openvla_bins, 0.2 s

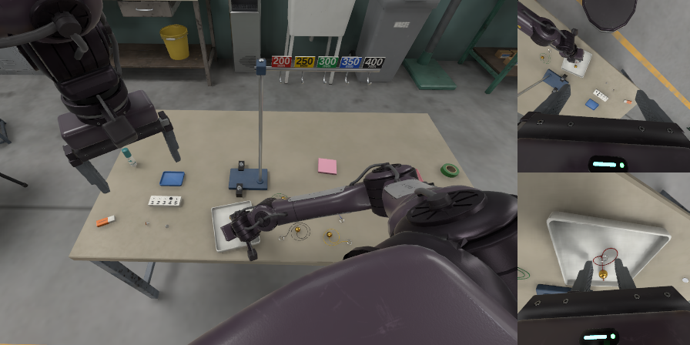R -79 188 853, -22 22 95, -88 37 -29, 36. L -198 -7 412, 0 62 79, -84 43 -34, 110. Camera 818, 0 -61 -79

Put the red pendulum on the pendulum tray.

131 120 110 128 128 128 84 128 128 128 128 128 128 255
